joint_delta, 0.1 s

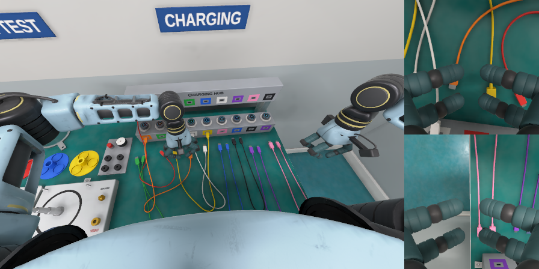R joints 89 106 -88 131 96 -101 -64, 269 -404 919, -20 0 -98, 0 100 0, 14, tips 19 -15 109, 19 15 109, -19 15 109, -19 -15 109. L joints 87 29 -101 109 98 -80 -3, 343 45 841, -25 -3 -97, -15 99 0, 14, tips 19 15 109, 19 -15 109, -19 -15 109, -19 15 109. Torso joints 644. Base. Head -6 57. Camera 122 -8 1330, 53 -5 -84, -10 -100 0

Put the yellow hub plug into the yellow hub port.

R500499500498499500498501t500500500i500500500m500500500r500500500 L486566475574463532558501t500500500i500499500m500500500r500500500 B500500500
